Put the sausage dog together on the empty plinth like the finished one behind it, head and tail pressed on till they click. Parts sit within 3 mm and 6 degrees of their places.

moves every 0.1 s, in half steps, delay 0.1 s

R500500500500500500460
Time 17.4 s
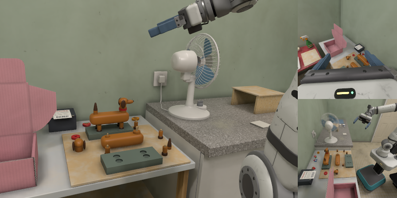C515 R503495419412540527521481596110e557457312

R502512509498502500460
R503530521497506497460
R507554539496512493500
R510574552494518490460
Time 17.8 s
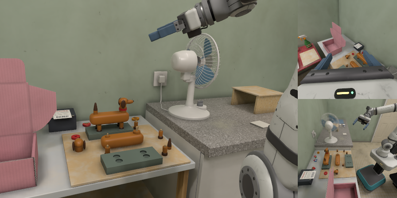C515 R503500423414541529524483596096e557457314

R512586561494520492460
R513592563492520492460
R513592563492520490463
R511592563492520490500
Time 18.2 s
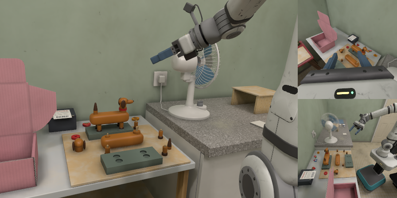C515 R506519436422549538536486592060e557456326

R511592563490520491500
R513592563490522491500
R513590563492522492500
R514590561492520492500
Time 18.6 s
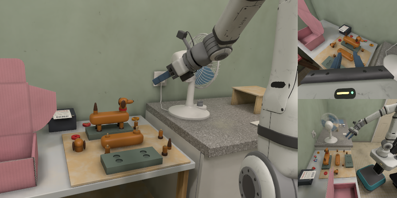C515 R508539450432557546550490586036e556456343

R514592561489520493500
R514592561489520493500
R512590561489520493500
R512590561489520493500
